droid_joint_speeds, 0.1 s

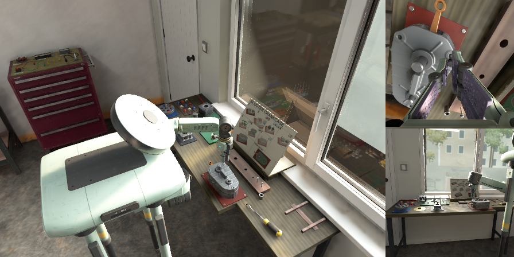R joints -89 105 82 115 73 91 -140, 605 209 127, 0 0 -100, 93 37 0, 6. Torso joints 591. Base. Camera -6 -764 1209, 32 73 -60, 90 -43 -4

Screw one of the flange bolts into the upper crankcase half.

[-0.01, -0.06, 0.10, 0.05, 0.10, -0.08, -0.01, 1.00, 0.000, 0.000, 0.000, 0.00]
